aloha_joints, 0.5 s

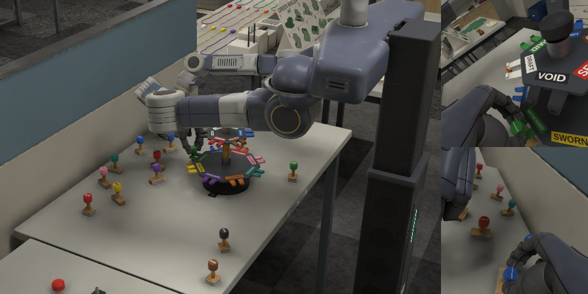R joints 29 65 -72 42 95 -62 -46, 630 -160 58, -16 13 -98, 65 76 0, 22, tips 15 26 124, 23 64 126, 6 64 126, -10 40 66, -21 39 60. L joints 4 79 -100 48 128 -66 -67, 494 -70 88, -18 3 -98, 20 98 -1, 17, tips 15 -29 124, 24 -59 125, 6 -61 126, -10 -43 56, -22 -42 51. Torso joints 597. Base. Camera -366 1414 1005, 41 -78 -47, -89 -46 1
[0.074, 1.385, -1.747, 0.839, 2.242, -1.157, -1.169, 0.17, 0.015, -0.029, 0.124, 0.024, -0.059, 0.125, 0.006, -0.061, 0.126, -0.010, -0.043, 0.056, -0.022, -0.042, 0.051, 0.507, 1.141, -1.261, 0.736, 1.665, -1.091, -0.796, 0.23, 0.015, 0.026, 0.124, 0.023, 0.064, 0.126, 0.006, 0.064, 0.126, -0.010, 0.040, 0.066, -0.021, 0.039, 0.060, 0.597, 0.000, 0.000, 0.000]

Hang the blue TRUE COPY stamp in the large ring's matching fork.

[0.111, 1.382, -1.780, 0.920, 2.242, -1.098, -1.132, 0.02, 0.016, -0.042, 0.121, 0.023, -0.054, 0.124, 0.006, -0.054, 0.123, -0.010, -0.043, 0.056, -0.022, -0.042, 0.051, 0.506, 1.138, -1.261, 0.735, 1.665, -1.089, -0.798, 0.04, 0.016, 0.037, 0.122, 0.023, 0.057, 0.124, 0.006, 0.056, 0.124, -0.010, 0.040, 0.064, -0.021, 0.039, 0.058, 0.599, 0.000, 0.000, 0.000]
